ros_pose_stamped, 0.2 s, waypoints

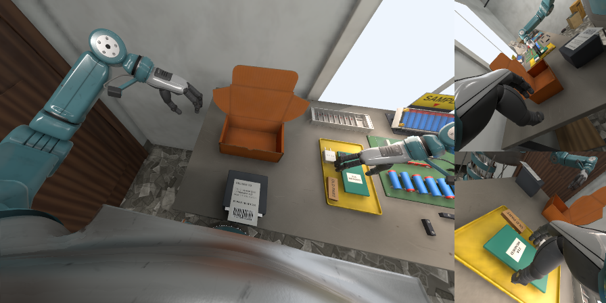R 436 -364 831, 0 0 -100, -1 100 0, 83, tips 15 -2 124, 21 95 125, 4 96 125. L 480 212 951, 4 -20 -98, -17 96 -21, 46, tips 15 -16 124, 21 -77 125, 4 -78 125. Base. Camera 150 14 1304, 50 10 -86, 20 -98 0
right_pose: {position: {x: 0.4364, y: -0.3636, z: 0.8306}, orientation: {x: 0.004, y: -1.000, z: 0.000, w: 0.000}}
right_gripper: {position: 0.0827}
right_thumb: {thumb_x: 0.0153, thumb_y: -0.0022, thumb_z: 0.1242}
right_index: {index_x: 0.0210, index_y: 0.0954, index_z: 0.1251}
right_middle: {middle_x: 0.0041, middle_y: 0.0956, middle_z: 0.1254}
left_pose: {position: {x: 0.4799, y: 0.2123, z: 0.9509}, orientation: {x: -0.089, y: 0.991, z: -0.104, w: 0.011}}
left_gripper: {position: 0.0460}
left_thumb: {thumb_x: 0.0152, thumb_y: -0.0164, thumb_z: 0.1238}
left_index: {index_x: 0.0211, index_y: -0.0771, index_z: 0.1250}
left_middle: {middle_x: 0.0041, middle_y: -0.0777, middle_z: 0.1252}
base: {forward: 0.0000, left: 0.0000, turn_left: 0.000}

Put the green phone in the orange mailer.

right_pose: {position: {x: 0.4364, y: -0.3638, z: 0.8254}, orientation: {x: 0.004, y: -1.000, z: 0.000, w: 0.000}}
right_thumb: {thumb_x: 0.0153, thumb_y: -0.0017, thumb_z: 0.1241}
right_index: {index_x: 0.0212, index_y: 0.0961, index_z: 0.1251}
right_middle: {middle_x: 0.0041, middle_y: 0.0957, middle_z: 0.1252}
left_pose: {position: {x: 0.4802, y: 0.2122, z: 0.9503}, orientation: {x: -0.089, y: 0.991, z: -0.104, w: 0.011}}
left_gripper: {position: 0.0459}
left_thumb: {thumb_x: 0.0152, thumb_y: -0.0172, thumb_z: 0.1237}
left_index: {index_x: 0.0210, index_y: -0.0778, index_z: 0.1250}
left_middle: {middle_x: 0.0042, middle_y: -0.0784, middle_z: 0.1251}
base: {forward: 0.0000, left: 0.0000, turn_left: -0.001}
